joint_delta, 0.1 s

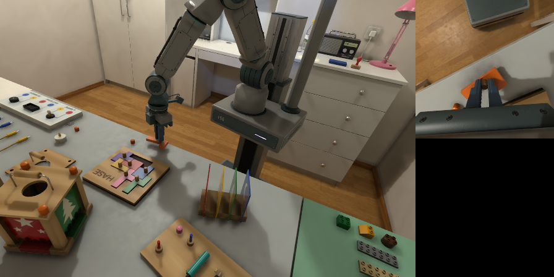R joints 1 36 -27 122 34 30 -43, 446 -166 46, 0 0 -100, 18 98 0, 11. Torso joints 482. Base. Camera 920 379 560, -68 -46 -58, -61 78 10

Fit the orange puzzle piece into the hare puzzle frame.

R451470455475460558562489 T499 B500500500
